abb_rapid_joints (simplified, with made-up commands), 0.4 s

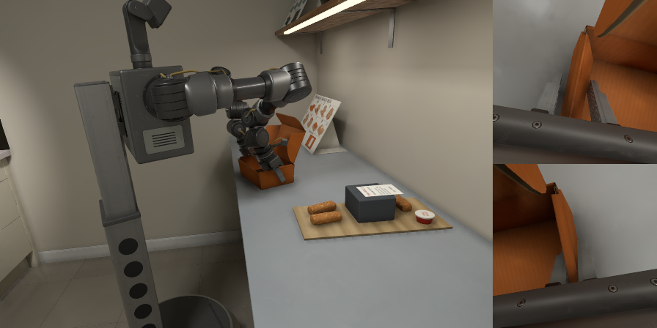R joints 93 6 -123 114 -69 -35 24, 496 -104 30, 46 -4 -89, -9 -100 0, 9. L joints 94 12 -123 113 -60 -38 3, 520 110 37, 49 -5 -87, -9 -100 1, 37. Torso joints 785. Base. Camera -139 -1092 490, 42 85 -31, 88 -46 -8
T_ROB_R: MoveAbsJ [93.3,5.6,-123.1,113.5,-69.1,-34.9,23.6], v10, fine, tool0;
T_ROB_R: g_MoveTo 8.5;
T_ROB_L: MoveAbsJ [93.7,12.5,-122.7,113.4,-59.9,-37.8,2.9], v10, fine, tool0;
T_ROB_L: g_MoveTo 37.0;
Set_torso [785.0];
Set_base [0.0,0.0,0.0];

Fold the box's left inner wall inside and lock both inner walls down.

T_ROB_R: MoveAbsJ [92.0,4.2,-124.7,113.0,-69.9,-38.5,25.7], v20, fine, tool0;
T_ROB_R: g_MoveTo 0.4;
T_ROB_L: MoveAbsJ [93.3,12.8,-123.1,113.0,-59.6,-38.6,2.1], v10, fine, tool0;
T_ROB_L: g_MoveTo 36.4;
Set_torso [783.9];
Set_base [0.1,0.0,0.0];
